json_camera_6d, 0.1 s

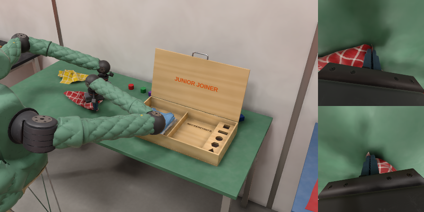R -394 12 2018, -6 73 68, -93 21 -30, 1. L -367 -60 2126, -9 87 47, 71 39 -59, 2. Base. Camera 1172, 0 -83 -56
{"right": {"position": [-0.394, 0.012, 2.018], "rotation": [0.361, 0.650, -0.669, -0.931, 0.208, -0.300], "gripper": 0.001}, "left": {"position": [-0.367, -0.060, 2.126], "rotation": [0.700, -0.281, 0.656, 0.707, 0.395, -0.586], "gripper": 0.002}, "base": [0.000, 0.000, 0.000]}

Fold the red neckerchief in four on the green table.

{"right": {"position": [-0.393, -0.015, 1.999], "rotation": [0.377, 0.640, -0.670, -0.924, 0.218, -0.313], "gripper": 0.001}, "left": {"position": [-0.370, -0.088, 2.107], "rotation": [0.669, -0.297, 0.681, 0.738, 0.377, -0.560], "gripper": 0.005}, "base": [0.000, 0.000, 0.000]}
